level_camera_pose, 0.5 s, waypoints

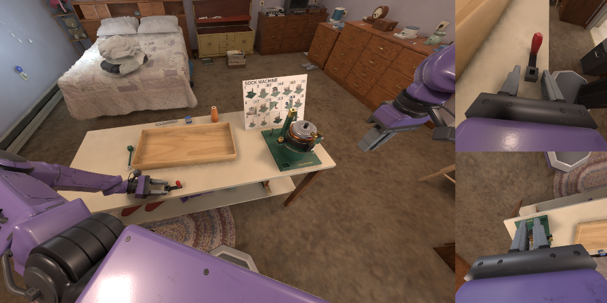R 397 327 279, 0 100 0, -99 0 -16, 14. L -308 696 316, 83 53 18, 22 -1 -98, 44. Base. Head 18 52. Camera 1476, 0 79 61, 100 0 0
R599582320500600500401500484014 L423674329583553518522499402044 B500500500 E500500

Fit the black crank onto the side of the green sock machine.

L423674329583553518522500402014
